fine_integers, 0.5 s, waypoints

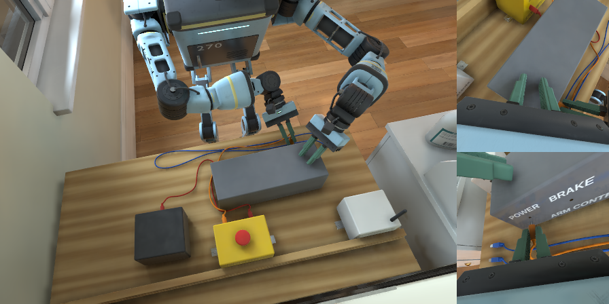R 499 163 54, 74 26 -63, 5 -94 -33, 12. L 604 176 116, 27 -55 -79, -90 -43 -1, 25. Base. Camera 989 -84 869, -51 3 -86, 16 98 -6
49930,16307,5436,-25692,1230,-11430,1153,60416,17573,11562,22679,-14401,7807,2468,0,0,0

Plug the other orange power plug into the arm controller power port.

50682,16449,5333,-25701,1232,-11415,4,60418,17566,9872,22765,-14448,7627,2471,5,5,1
